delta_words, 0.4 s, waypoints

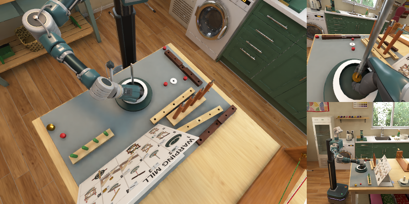R -45 679 368, 1 91 41, 100 1 -4, 24, tips 15 27 124, 24 66 125, 6 67 125, -10 41 58, -21 40 52. Base. Camera 726, 8 91 41, 100 -9 0

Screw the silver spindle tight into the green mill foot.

R left 2 away 1 cw 36 close 14t501516496i499490497m500491496r500502499l500502498 B499500500
